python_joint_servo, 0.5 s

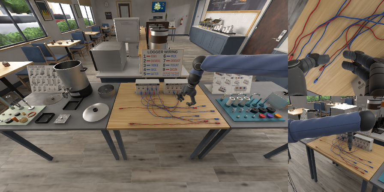R joints 105 50 -114 105 -73 1 106, 771 -350 115, 10 -1 -100, 79 62 7, 30, tips 0 -27 159, 15 26 160, -15 26 160. Torso joints 685. Base. Camera 142 -7 710, 77 0 -64, 0 -100 0
arm.servo_j([1.831, 0.877, -1.982, 1.833, -1.276, 0.017, 1.846])
arm.gripper.move(0.030)
arm.move_thumb(0.000, -0.027, 0.159)
arm.move_index(0.015, 0.026, 0.160)
arm.move_middle(-0.015, 0.026, 0.160)
torso.move(0.685)
base.move(0.000, 0.000, 0.000)

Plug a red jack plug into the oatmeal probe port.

arm.servo_j([1.819, 1.131, -1.998, 1.913, -1.300, -0.058, 2.173])
arm.move_thumb(0.000, -0.028, 0.159)
